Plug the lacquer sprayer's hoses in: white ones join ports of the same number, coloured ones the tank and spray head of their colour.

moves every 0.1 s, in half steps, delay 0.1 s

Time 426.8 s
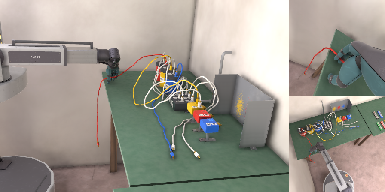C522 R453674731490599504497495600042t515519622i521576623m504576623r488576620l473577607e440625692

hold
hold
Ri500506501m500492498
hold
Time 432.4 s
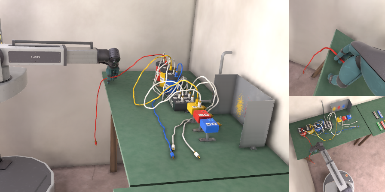C522 R453674731490599504497495600042t515519622i521576622m504576623r488576620l473577607e440625692

hold
hold
Ri499504501
hold
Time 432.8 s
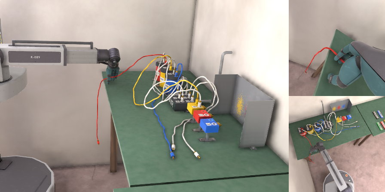C522 R453674731490599504497495600042t515519622i521576623m504576623r488576620l473577607e440625692

hold
Ri500503500
Ri500502500
hold
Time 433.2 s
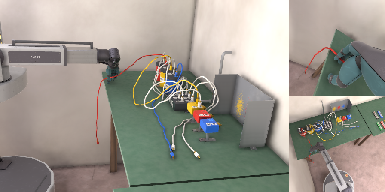C522 R453674731490599504497495600042t515519622i521577623m504576623r488576620l473577607e440625692

Rm501496499
hold
hold
hold
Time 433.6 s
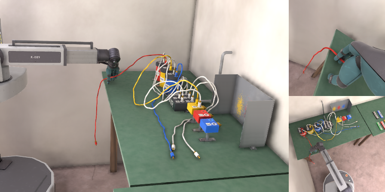C522 R453674731490599504497495600042t515519622i521577623m504576623r488576620l473577607e440625692

Ri500502499
hold
hold
Ri499503500
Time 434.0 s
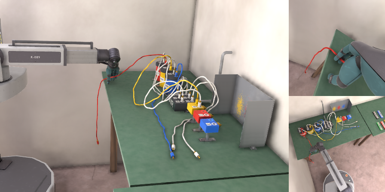C522 R453674731490599504497495600041t515519622i521575622m504575622r488576620l473577607e440625692

hold
Rm500498500
Ri500497500m500506501r500506500l500506499
Rm500507501r500507500l501506499
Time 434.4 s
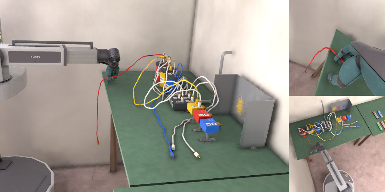C522 R453674731490599504497495600042t515519622i521576622m504576623r488577620l473578607e440625692

Rm500507501r500507500l501506499
Ri500497500m500507501r500507500l500506498
Ri500497500m500507500r500507500
Rm500506500r500507500l500504499
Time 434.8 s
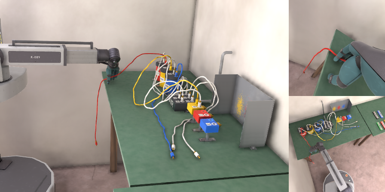C522 R453674731490599504497495600044t515519622i522572622m504585624r488587620l473587605e440625692

Ri499497500m500506500r500507499l500504499
Ri499497500m500506500r500506499l499504499
Rm500505499r500504500l499504499
Ri500497500m500504499l499504499
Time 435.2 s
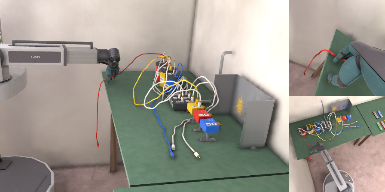C522 R453674731490599504497495600046t515519622i521568622m504593624r488594619l473591603e440625692

Ri500497500r500501500l499504499
Ri500498500
Ri500500501
Ri500501500
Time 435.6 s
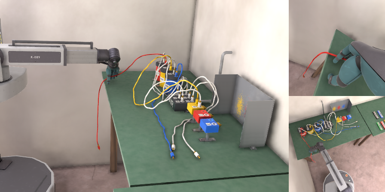C522 R453674731490599504497495600046t515519622i521566623m504595623r488595619l472595602e440625692

Ri500501500
Ri500503500
hold
Ri500503500
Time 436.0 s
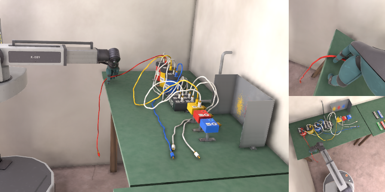C522 R453674731490599504497495600048t515519622i521569623m504595623r488595619l472595602e440625692

Ri501500500
Ri500498500
hold
Ri500499500
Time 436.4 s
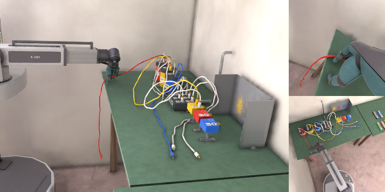C522 R453674731490599504497495600047t515519622i521568623m504595623r488595619l472595602e440625692

Ri500502500
hold
Ri500501500
Ri500499500
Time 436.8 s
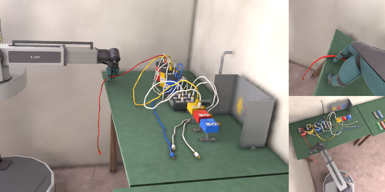C522 R453674731490599504497495600048t515519622i521569623m504595623r488595619l472595602e440625692

hold
hold
hold
Ri500501500
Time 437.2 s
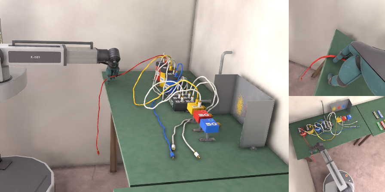C522 R453674731490599504497495600047t515519622i521568623m504595623r488595619l472595602e440625692

hold
hold
Ri500499500
hold
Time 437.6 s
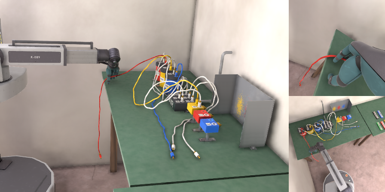C522 R453674731490599504497495600047t515519622i521568623m504595623r488595619l472595602e440625692

hold
Ri500501500
hold
hold
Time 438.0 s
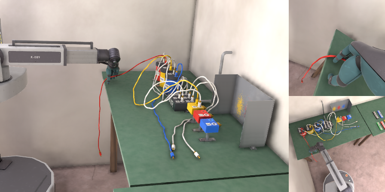C522 R453674731490599504497495600047t515519622i521568623m504595623r488595619l472595602e440625692

hold
Ri500499500
hold
hold
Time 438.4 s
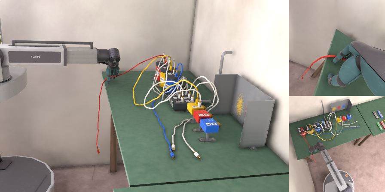C522 R453674731490599504497495600047t515519622i521568623m504595623r488595619l472595602e440625692

Ri500501500
hold
hold
Ri500499500
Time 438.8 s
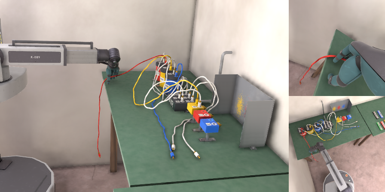C522 R453674731490599504497495600047t515519622i521568623m504595623r488595619l472595602e440625692

hold
hold
Ri500501500
Ri500502500
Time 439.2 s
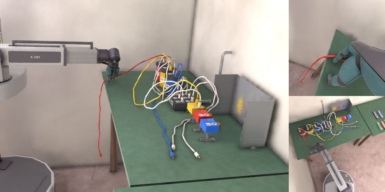C522 R453674731490599504497495600047t515519622i521567623m504595623r488595619l472595602e440625692

hold
Ri500499500
Ri500499500
hold
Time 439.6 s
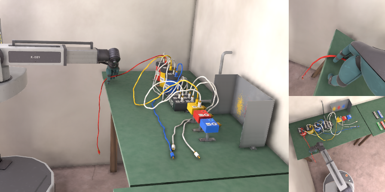C522 R453674731490599504497495600047t515519622i521568623m504595623r488595619l472595602e440625692

Ri500501500
hold
hold
Ri500499500
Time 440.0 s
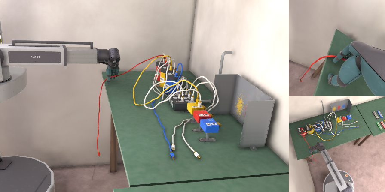C522 R453674731490599504497495600047t515519622i521568623m504595623r488595619l472595602e440625692

hold
hold
Ri500501500
hold
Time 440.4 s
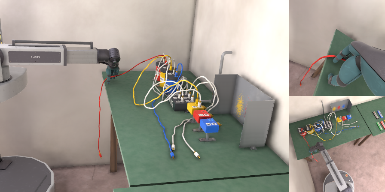C522 R453674731490599504497495600047t515519622i521567623m504595623r488595619l472595602e440625692

hold
Ri500499500
Ri500499500
hold
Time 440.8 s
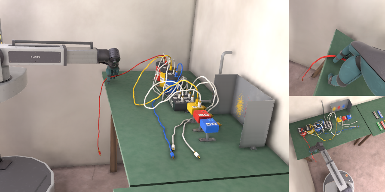C522 R453674731490599504497495600047t515519622i521567623m504595623r488595619l472595602e440625692

Ri500501500
hold
hold
Ri500499500
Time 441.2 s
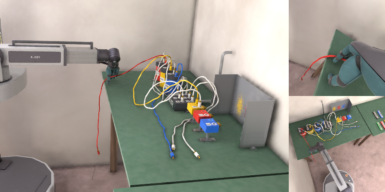C522 R453674731490599504497495600047t515519622i521568623m504595623r488595619l472595602e440625692

Ri500499500
hold
Ri500501500
hold
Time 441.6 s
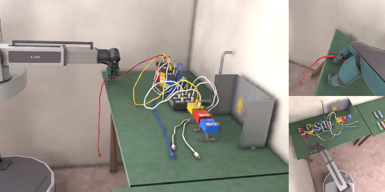C522 R453674731490599504497495600047t515519622i521568623m504595623r488595619l472595602e440625692

hold
Ri500499500
Ri500499500
hold
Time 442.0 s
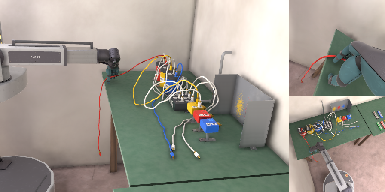C522 R453674731490599504497495600047t515519622i521567623m504595623r488595619l472595602e440625692

Ri500501500
hold
hold
hold
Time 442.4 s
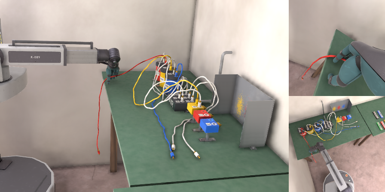C522 R453674731490599504497495600047t515519622i521568623m504595623r488595619l472595602e440625692

hold
hold
hold
hold
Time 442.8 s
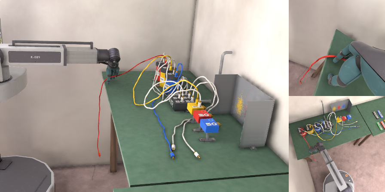C522 R453674731490599504497495600047t515519622i521568623m504595623r488595619l472595602e440625692

Ri500499500
hold
hold
Ri500501500
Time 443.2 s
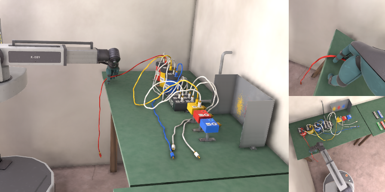C522 R453674731490599504497495600047t515519622i521567623m504595623r488595619l472595602e440625692

hold
hold
Ri500499500
hold
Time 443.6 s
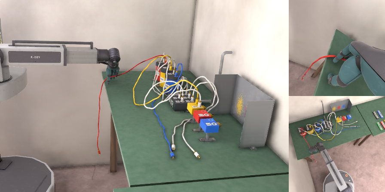C522 R453674731490599504497495600047t515519622i521567623m504595623r488595619l472595602e440625692

hold
Ri500501500
hold
hold
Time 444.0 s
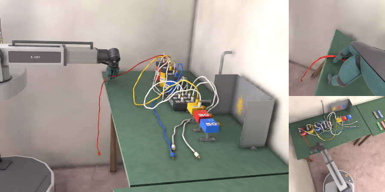C522 R453674731490599504497495600047t515519622i521568623m504595623r488595619l472595602e440625692

hold
hold
hold
hold
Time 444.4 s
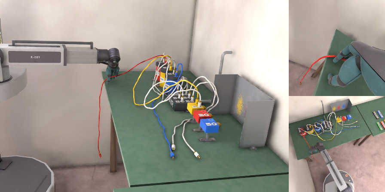C522 R453674731490599504497495600047t515519622i521568623m504595623r488595619l472595602e440625692

hold
hold
hold
hold
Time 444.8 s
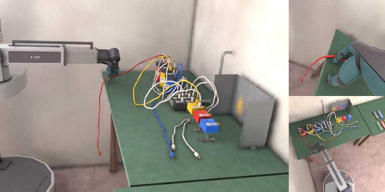C522 R453674731490599504497495600047t515519622i521568623m504595623r488595619l472595602e440625692

hold
hold
hold
hold
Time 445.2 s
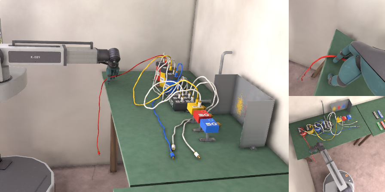C522 R453674731490599504497495600047t515519622i521568623m504595623r488595619l472595602e440625692

hold
hold
hold
hold
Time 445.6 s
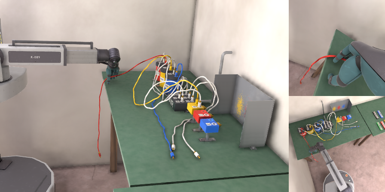C522 R453674731490599504497495600047t515519622i521568623m504595623r488595619l472595602e440625692

hold
hold
hold
hold
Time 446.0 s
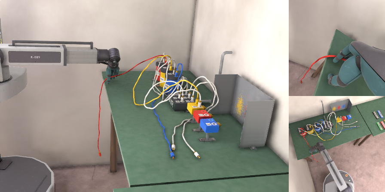C522 R453674731490599504497495600047t515519622i521568623m504595623r488595619l472595602e440625692

hold
hold
hold
hold
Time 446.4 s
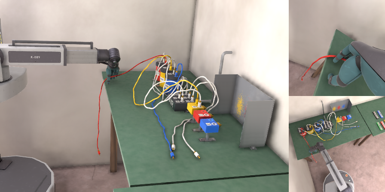C522 R453674731490599504497495600047t515519622i521568623m504595623r488595619l472595602e440625692

hold
hold
hold
hold
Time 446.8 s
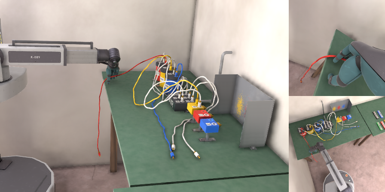C522 R453674731490599504497495600047t515519622i521568623m504595623r488595619l472595602e440625692

hold
hold
hold
hold
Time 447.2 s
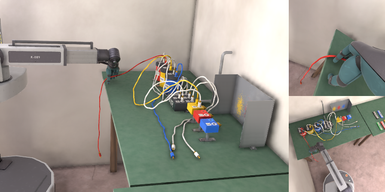C522 R453674731490599504497495600047t515519622i521568623m504595623r488595619l472595602e440625692

hold
hold
hold
hold
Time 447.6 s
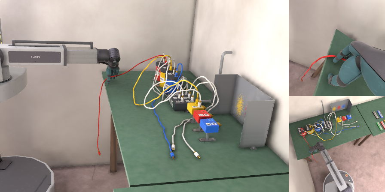C522 R453674731490599504497495600047t515519622i521568623m504595623r488595619l472595602e440625692

hold
R501484498
R501468498
R501458498
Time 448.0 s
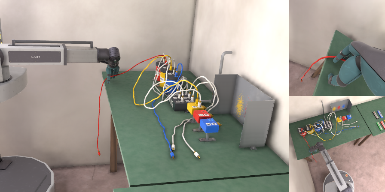C522 R453671731490599504497495600047t515519622i521568623m504595623r488595619l472595602e440622692

R501454498501502498500i500499500
R504438502498506490500
R504428504494514477500
R507430508491524460500
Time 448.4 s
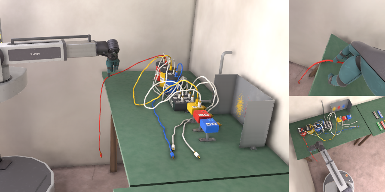C522 R454658731499600503502497600047t515519622i521567623m504595623r488595619l472595602e435610693

R511440510489530445500i500501500
R521448517491530437500
R535450524493528434500
R550452534496524428500
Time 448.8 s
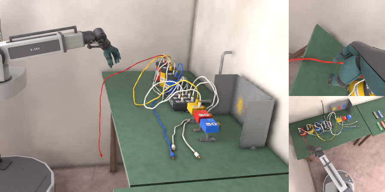C522 R460646735541591492524498597047t515519622i521568623m504595623r488595619l472595602e415602699

R560458541500518428500i500499500
R549468536501512427500
R530484524501504427500
R512504513502490425500
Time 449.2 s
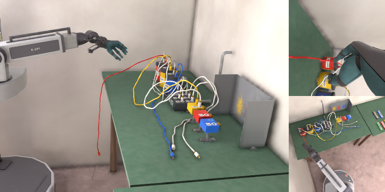C522 R472638742580559486529484594047t515519622i521567623m504595623r488595619l472595602e405611707

R501522498500482428500i500501500
R493528487497480447500
R489528486497480467500
R491524482498480477500
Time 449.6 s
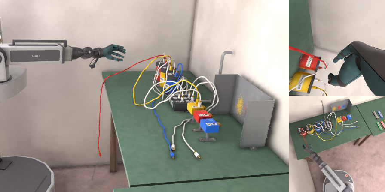C522 R471641741597522498507477597047t515519622i521568623m504595623r488595619l472595602e400629701

R491524482496480480500i500499500
R494524477496482478500
R483534458494468472500
R471546434490448470500
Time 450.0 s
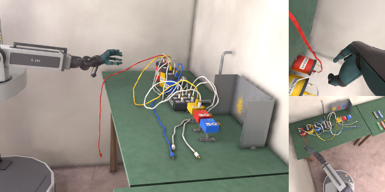C522 R468646736599504516485480597047t515519622i521567623m504595623r488595619l472595602e402640690

R462552425484436478500i500501500
R456552427479432487500
R448546434475432496500
R441542443472434506500
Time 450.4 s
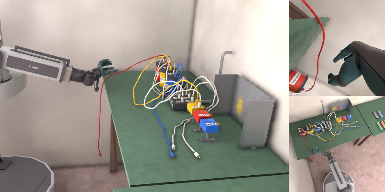C522 R455657722576501565435499576047t515519622i521568623m504595623r488595619l472595602e411647666

R431544454474444512500i500499500
R423550466478456513500
R425566476486474511500
R435584483i500501500
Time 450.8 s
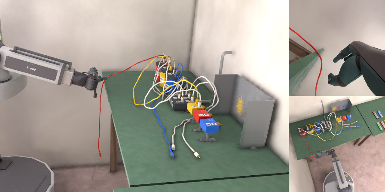C522 R439669716555515582417502556047t515519622i521567623m504595623r488595619l472595602e412649657

R446596486i500501500
R454604488
R459606488
R461606489i500499500
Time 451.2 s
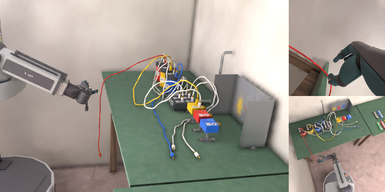C522 R427694713555515582417501556047t515519622i521568623m504595623r488595619l472595602e403667655

R470602489
R480592490
R488576492
R495562493i500501500
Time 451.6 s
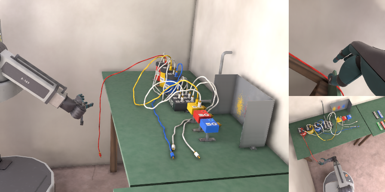C522 R423711712555515582417501556047t515519622i521567623m504595623r488595619l472595602e399684654

R498534495
R501512498
hold
Ri500499500
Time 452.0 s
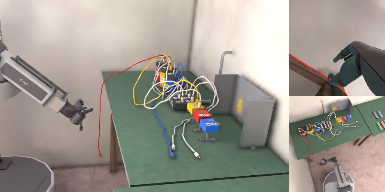C522 R422716712555515582417502555047t515519622i521568623m504595623r488595619l472595602e399688654

R501498498
Rt500498500i500504500m500496500r500499500
Rt499489502i498516500m500478497r500486500l500495502
Rt500480501i496525498m501460487r500465494l502477504
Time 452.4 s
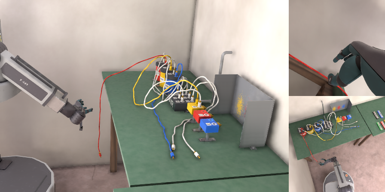C522 R422715711555516582417502555049t515516622i521573623m504588623r488592619l472594602e399687654

Rt500479500i495527496m502453473r502445473l506452493
Rt500481498i496521495m502466473r503454464l509447473
Rr503473471l508463469
Rt500494499m501494492r501492487l505484475
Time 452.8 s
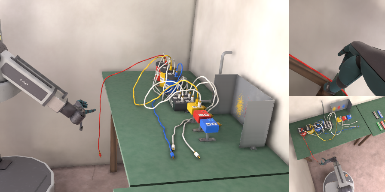C522 R422715711555516582417502555064t515492622i516602619m506540595r490535587l480537584e399687654

Rm500496492
Rm500497494r500499497
Rr501498493l501500497
Rr501498494l500500498
